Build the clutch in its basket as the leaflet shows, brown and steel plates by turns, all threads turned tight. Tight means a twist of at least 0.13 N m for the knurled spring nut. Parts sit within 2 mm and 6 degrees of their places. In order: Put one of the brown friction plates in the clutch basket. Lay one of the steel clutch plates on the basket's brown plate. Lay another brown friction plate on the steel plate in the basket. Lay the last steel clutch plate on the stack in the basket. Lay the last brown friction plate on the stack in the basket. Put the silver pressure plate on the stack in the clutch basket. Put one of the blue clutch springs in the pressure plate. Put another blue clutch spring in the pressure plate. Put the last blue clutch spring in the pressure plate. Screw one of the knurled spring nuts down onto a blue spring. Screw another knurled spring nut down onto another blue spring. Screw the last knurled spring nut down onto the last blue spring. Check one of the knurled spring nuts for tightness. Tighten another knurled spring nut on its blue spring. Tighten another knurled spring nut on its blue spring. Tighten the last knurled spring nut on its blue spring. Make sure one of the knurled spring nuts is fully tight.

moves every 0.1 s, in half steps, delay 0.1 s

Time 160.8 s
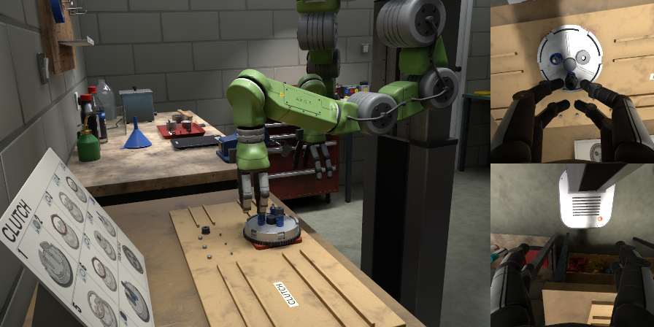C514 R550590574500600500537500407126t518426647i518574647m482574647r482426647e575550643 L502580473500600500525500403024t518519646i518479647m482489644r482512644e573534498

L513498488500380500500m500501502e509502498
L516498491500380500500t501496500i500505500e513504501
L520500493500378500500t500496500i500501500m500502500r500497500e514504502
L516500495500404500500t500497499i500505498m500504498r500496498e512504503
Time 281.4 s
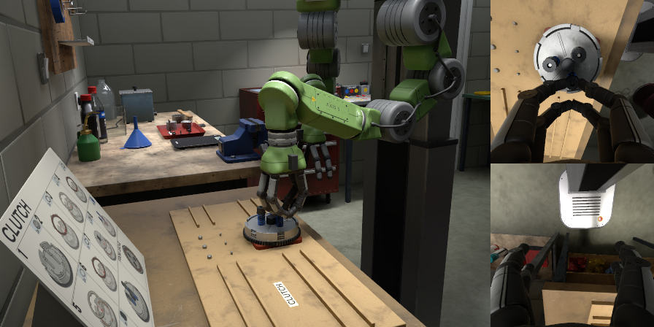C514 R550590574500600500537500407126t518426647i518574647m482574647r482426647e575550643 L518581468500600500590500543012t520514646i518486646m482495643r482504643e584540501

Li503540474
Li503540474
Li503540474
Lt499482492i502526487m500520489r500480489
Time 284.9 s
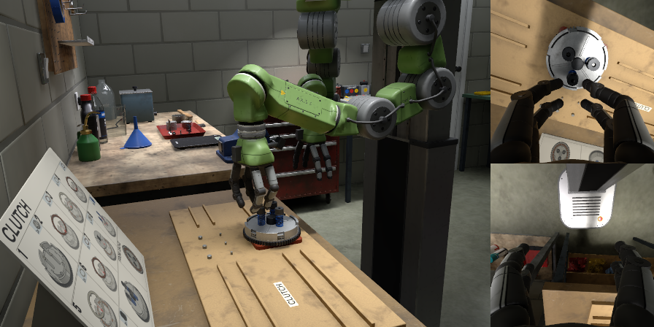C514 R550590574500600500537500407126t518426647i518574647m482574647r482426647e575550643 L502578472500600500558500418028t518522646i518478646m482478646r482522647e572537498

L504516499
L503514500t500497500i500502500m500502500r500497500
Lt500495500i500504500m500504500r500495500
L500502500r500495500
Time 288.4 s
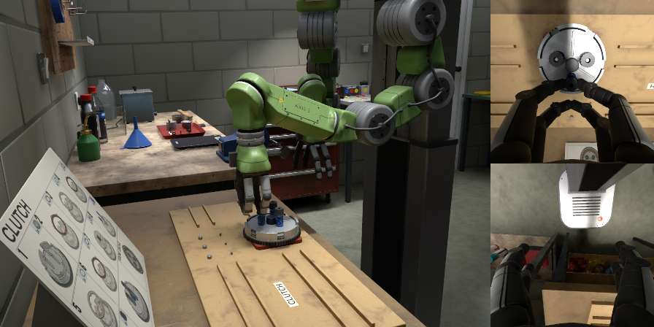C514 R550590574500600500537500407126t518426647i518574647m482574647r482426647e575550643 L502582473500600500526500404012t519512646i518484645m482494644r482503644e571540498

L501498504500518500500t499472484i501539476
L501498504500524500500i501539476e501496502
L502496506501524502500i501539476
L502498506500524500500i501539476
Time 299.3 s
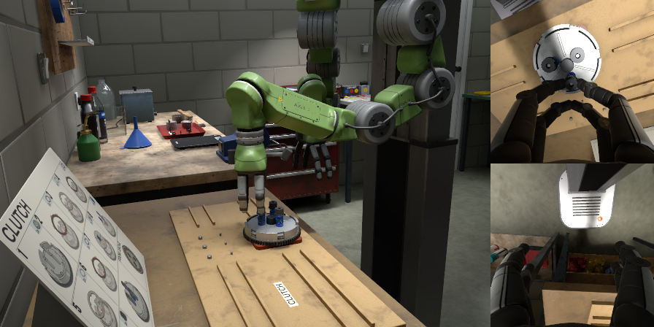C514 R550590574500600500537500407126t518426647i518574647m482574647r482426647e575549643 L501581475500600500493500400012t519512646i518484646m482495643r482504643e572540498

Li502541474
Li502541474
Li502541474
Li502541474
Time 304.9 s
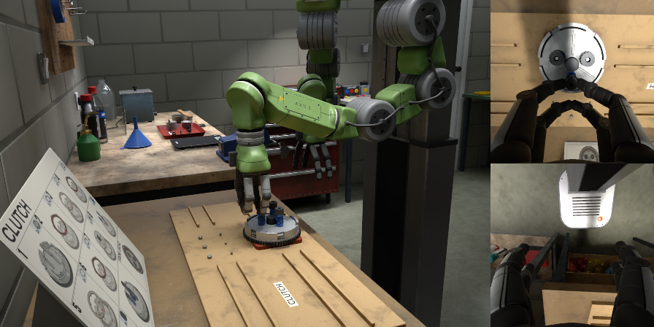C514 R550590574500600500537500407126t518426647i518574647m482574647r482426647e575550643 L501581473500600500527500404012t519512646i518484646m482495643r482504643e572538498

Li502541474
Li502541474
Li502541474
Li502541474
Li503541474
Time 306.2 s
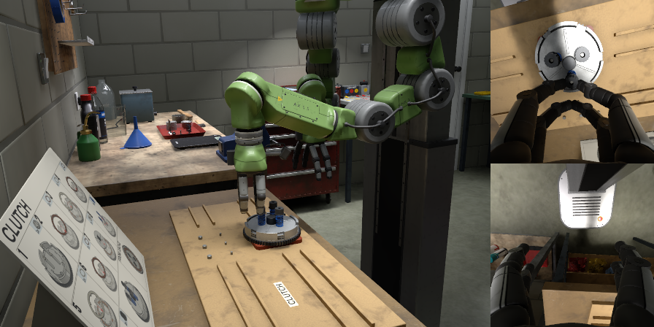C514 R550590574500600500537500407126t518426647i518574647m482574647r482426647e575550643 L500581474500600500505500400011t517512646i518485646m482495643r482504643e572539498

L508498504500518500500i502540475
L508500501i502540474
Lt499472484i503540475
Li503540475
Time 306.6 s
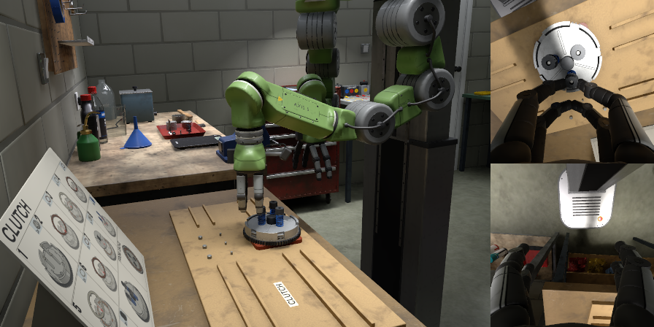C514 R550590574500600500537500407126t518426647i518574647m482574647r482426647e575550643 L500581475499600500493500400011t519512646i518485646m482495643r482504643e572540498

Li503540475
Li503540475
Li503540475
L503498500500500500500i503540474
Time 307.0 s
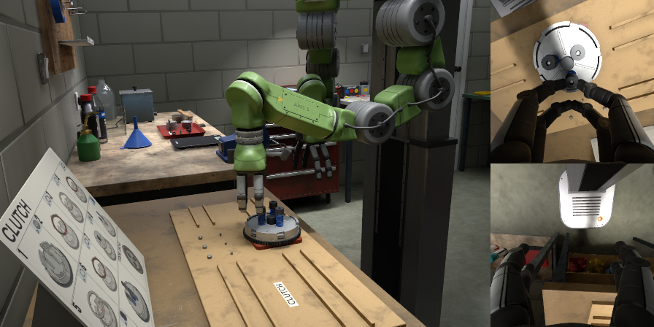C514 R550590574500600500537500407126t518426647i518574647m482574647r482426647e575550643 L500581475499600500493500400011t518512646i518485646m482495643r482504643e572540498

Li503540474
Li503540475
Li503540475
L503498500500500500500i503540475
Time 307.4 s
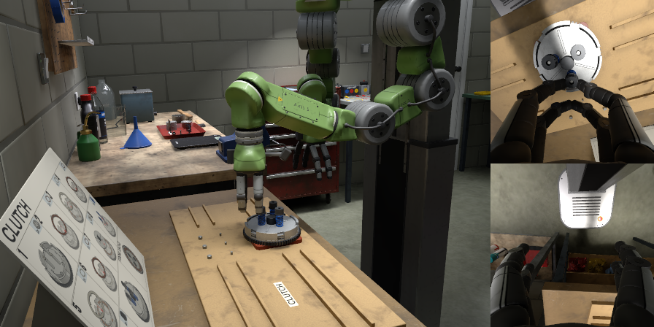C514 R550590574500600500537500407126t518426647i518574647m482574647r482426647e575550643 L500581475499600500493500400011t518512646i518485646m482495643r482504643e571540498

Li503540475
hold
Lm500529479r500471479
hold
L503498500m500528479r500472479
Lm500527479
Lm500526479r500473479
Lr500474479
Lt500481491i500528486m500516489r500485488
Lt500495498i500507498m500499499r500501499
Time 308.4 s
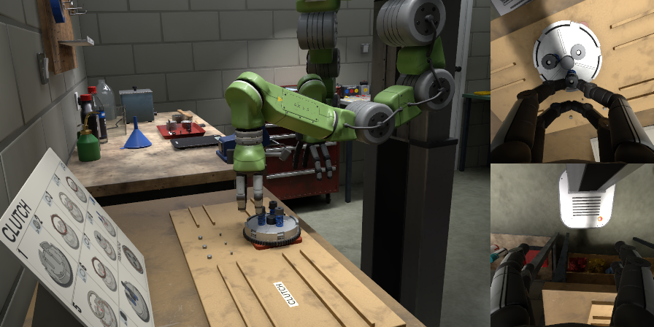C514 R550590574500600500537500407126t518426647i518574647m482574647r482426647e575550643 L500581475499600500493500400011t518512646i518485646m482495641r482504641e571540498

Lt500501500i500499500m500493502r500507502
Lt500501500i500499500m500492502r500508502
Lt500501499i500499499m500493501
Lt500502500i500498500
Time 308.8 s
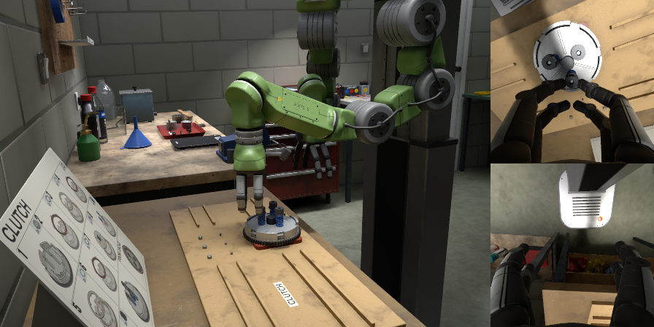C514 R550590574500600500537500407126t518426647i518574647m482574647r482426647e575550643 L500581475499600500493500400016t518515646i518483647m482489642r482511642e571540498

Lt500506500i500495500m500493502r500508502
Lt500507500i500494500m500492503r500509503
Lt500504500i500497500m500493503r500508503
Lm500495502r500505502
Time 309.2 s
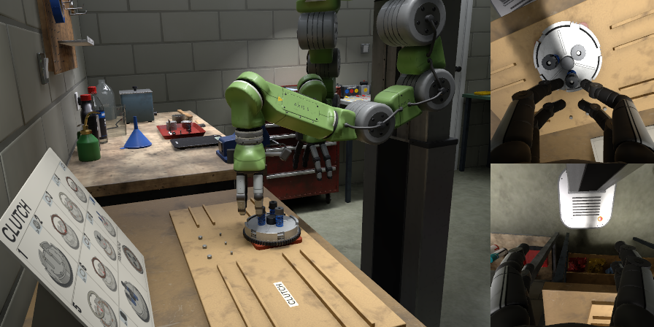C514 R550590574500600500537500407126t518426647i518574647m482574647r482426647e575550643 L500581475499600500493500400026t518521646i518478646m482481644r482519645e571540498

Li500501500
Lm500499501
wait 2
L506480501499504498500t500502500i500499500m500499500r500501500
L510462503499514498500e503470500
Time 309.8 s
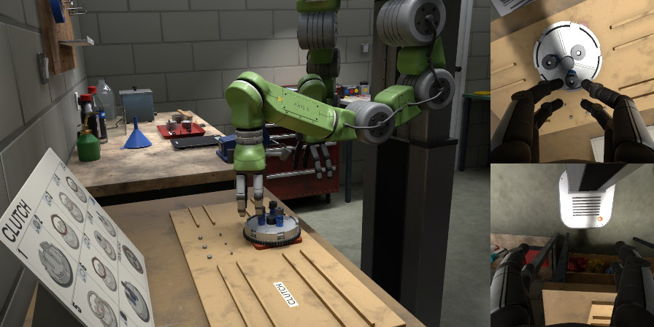C514 R550590574500600500537500407126t518426647i518574647m482574647r482426647e575550643 L500581475499600500493500400026t518521646i518479646m482478646r482522646e571540498

L514456512500540500500m500500501
L518464521502566499500
L523478528502584499500m500501500
L527488530500590500500
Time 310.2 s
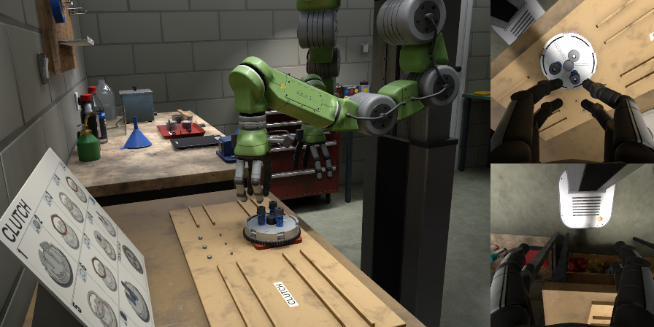C514 R550590574500600500537500407126t518426647i518574647m482574647r482426647e575549643 L503573478500600500460500408029t518523646i518478646m482477647r482523646e573535499

L531498532500592500500
Re500502500 L532504531500590500500e532506514
L532512526500588500500e534508512
L528520521500584500500e531512512
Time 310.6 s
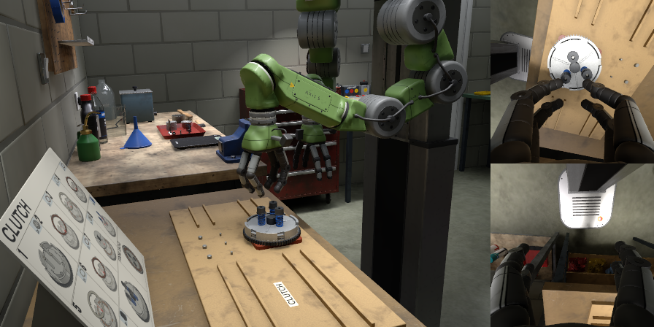C514 R550590574500600500537500407126t518426647i518574647m482574647r482426647e575549643 L509573484500600500413500451029t518523646i518478646m482478646r482523646e579537502

L522522513500564497500e522514506
L512518506502542499500e512508503
L504512502500520500500e507502502
Le503500500
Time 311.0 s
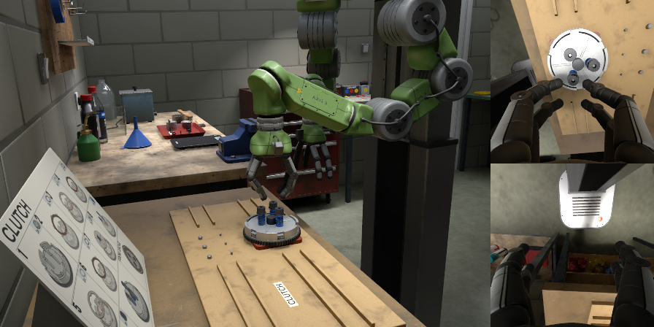C514 R550590574500600500537500407126t518426647i518574647m482574647r482426647e575550643 L513577487500600500401500490029t518523646i518478646m482478646r482523646e583539504

hold
hold
L502508499
L502516499
L502518499
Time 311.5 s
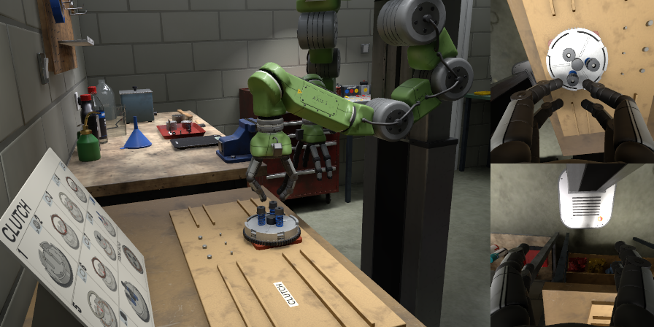C514 R550590574500600500537500407126t518426647i518574647m482574647r482426647e575550643 L513578487500600500400500490029t518523646i518478646m482478646r482523646e584540504

L499514498t500498500i500502500m500502500r500498500e503502500
Lt500496500i500504500m500505500r500496500e503498500
L500504500i500504500
L503500500500502500500t500496500i500504500m500505500r500496500
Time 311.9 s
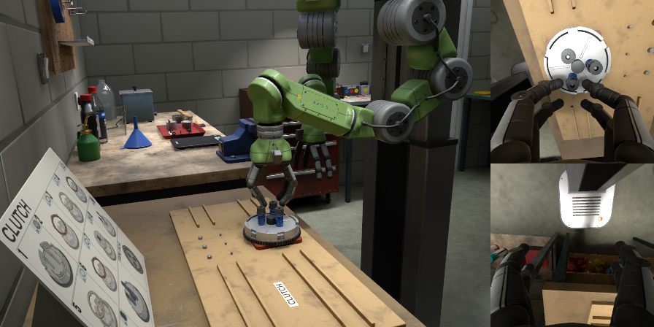C514 R550590574500600500537500407126t518426647i518574647m482574647r482426647e575550643 L513581487500600500400500490026t518521646i518479646m482479646r482522646e584541504

Lt500496500i500504500m500505500r500496500
L502500499500502500500i500504500m500505500r500496500
Lt500499500i500504500m500505500r500496500
Re500502500 L502500499500502500500t500502500i500500501m500505500r500496500e503490500
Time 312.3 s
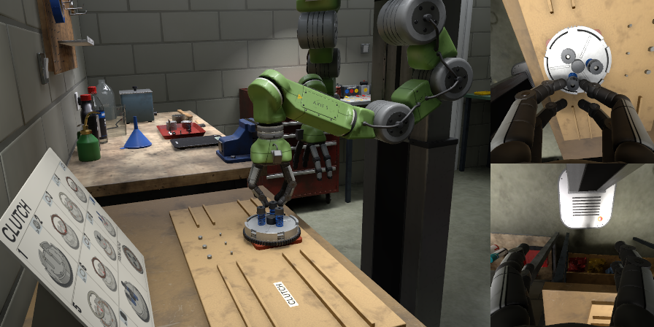C514 R550590574500600500537500407126t518426647i518574647m482574647r482426647e575550643 L513581487500600500400500491017t518517646i518483646m482485646r482517646e584541504

L503500500500504500500r500496500e506490501
L503500500500508500500t500501500i500500499r500496500e503496500
L503500500500514500500i500500499r500496500e503504500
L503500500501520502500t500494498i500511496m500508496r500493497
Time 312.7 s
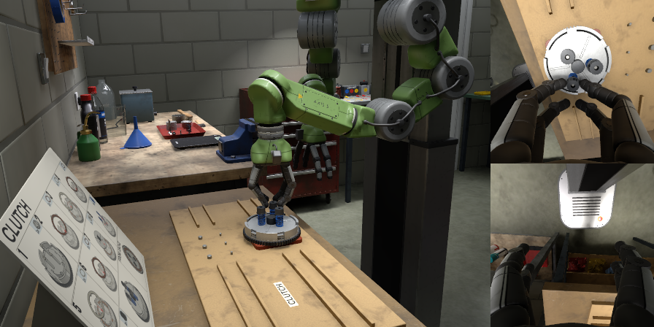C514 R550590574500600500537500407126t518426647i518574647m482574647r482426647e575550643 L513581487500600500400500495019t518519646i518483647m482490646r482513646e585540504

L504500499500524500500t500483493i500526488m500524487r500478488
L504500499500524500500t500474487i500539477m500535477r500467478
L504498499500524500500t500473485i500540474m500533476r500467477
L504498499500524500500t500473485
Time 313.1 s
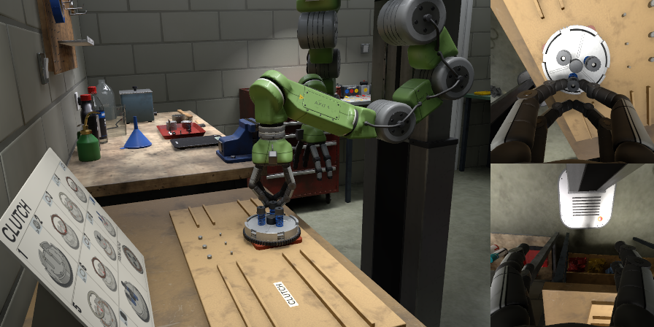C514 R550590574500600500537500407126t518426647i518574647m482574647r482426647e575550643 L514582487500600500400500510013t518515645i518486646m482497643r482507644e585541504

L504498499500522500500m500532477
L503498500500514500500
hold
L500498500500502500500
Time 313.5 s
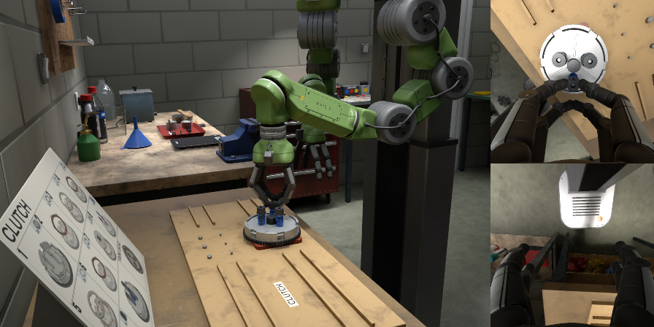C514 R550590574500600500537500407126t518426647i518574647m482574647r482426647e575550643 L514582486500600500403500524012t519515645i518487646m482497643r482507643e586541504

hold
hold
L503498500500510500500
L504498499500520500500
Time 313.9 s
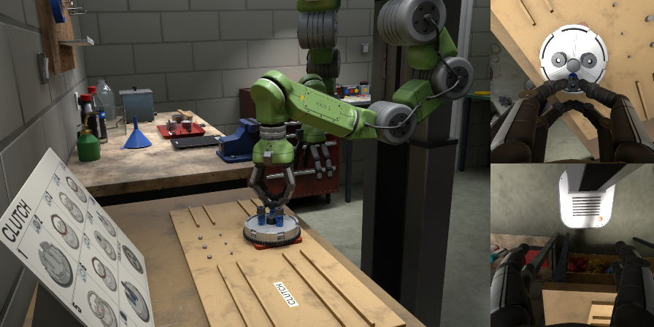C514 R550590574500600500537500407126t518426647i518574647m482574647r482426647e575550643 L514582486500600500403500525012t519515645i518487646m482497643r482507644e586541504

L504498499500524500500
L504498499500524500500
L504498499500524500500
L506498498498526501500
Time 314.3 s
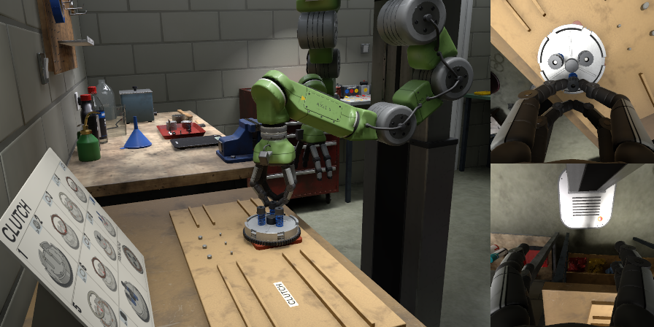C514 R550590574500600500537500407126t518426647i518574647m482574647r482426647e575550643 L515582486501600500408500539012t519515645i518487646m482497643r482507644e586542504

L506498498498526501500
L504498499500524500500
hold
L503498500
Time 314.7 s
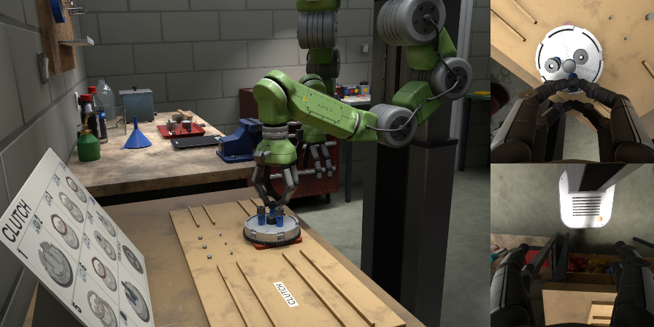C514 R550590574500600500537500407126t518426647i518574647m482574647r482426647e575550643 L516582486500600500416500554012t519515645i518487646m482497643r482507644e586543504

hold
hold
hold
hold
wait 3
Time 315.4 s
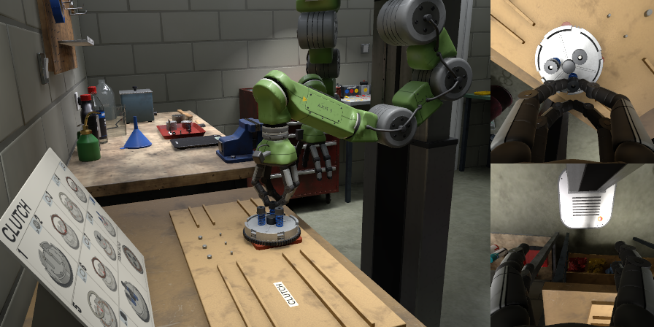C514 R550590574500600500537500407126t518426647i518574647m482574647r482426647e575550643 L516582486500600500417500556012t519515645i518487646m482497643r482507644e586543504

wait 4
Li501539475
Li501539475
Li501539475
Lt499481491i501530484m500524485r500476486
Lt500494498i500509497m500508497r500492497
Lt500501500i500499500m500499500r500501500
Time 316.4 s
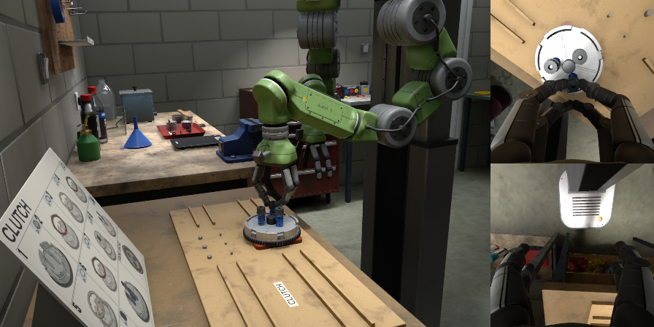C514 R550590574500600500537500407126t518426647i518574647m482574647r482426647e575550643 L516582486500600500417500556013t519515645i518487646m482497643r482507644e586543504

Lt500501500i500499500r500501500
L503500500500502500500t500501499i500499499m500499499r500501499
Lt500502499i500498499m500498499r500501499
Lt500503500i500497500m500497500r500503500
Lt500503500i500497500
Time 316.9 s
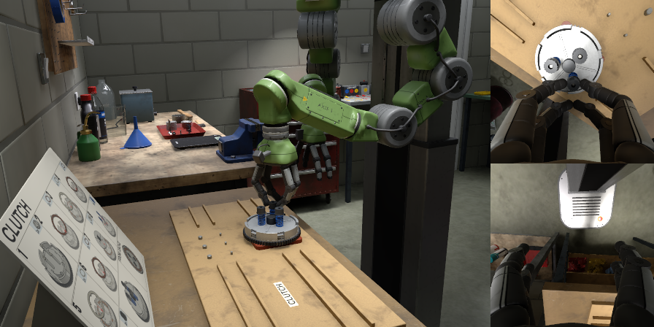C514 R550590574500600500537500407126t518426647i518574647m482574647r482426647e575550643 L516582486500600500418500557019t519519645i518484646m482494643r482509644e586543504

L500498500i500497500m500494501r500506501
Lt500501501i500497501m500489502r500508502
Lt499499501m500489502r500508502
Lt499500501m500491502
Li500499500r500504501
